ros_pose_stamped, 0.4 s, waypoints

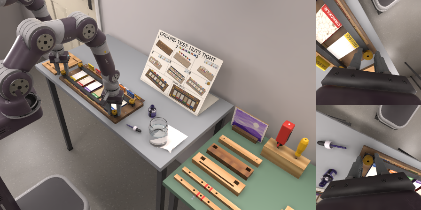R 441 -187 874, 0 0 -100, -57 82 0, 37. L 443 260 876, 0 0 -100, -72 70 0, 37. Base. Camera -142 -1007 1828, 54 50 -68, 69 -72 2
right_pose: {position: {x: 0.4407, y: -0.1874, z: 0.8738}, orientation: {x: -0.300, y: 0.954, z: 0.001, w: 0.001}}
right_gripper: {position: 0.0371}
left_pose: {position: {x: 0.4429, y: 0.2600, z: 0.8760}, orientation: {x: -0.389, y: 0.921, z: 0.000, w: 0.001}}
left_gripper: {position: 0.0368}
base: {forward: 0.0000, left: 0.0000, turn_left: 0.000}

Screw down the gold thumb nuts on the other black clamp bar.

right_pose: {position: {x: 0.4407, y: -0.1880, z: 0.8742}, orientation: {x: -0.681, y: 0.732, z: 0.000, w: 0.002}}
left_pose: {position: {x: 0.4426, y: 0.2599, z: 0.8760}, orientation: {x: -0.749, y: 0.663, z: 0.001, w: -0.001}}
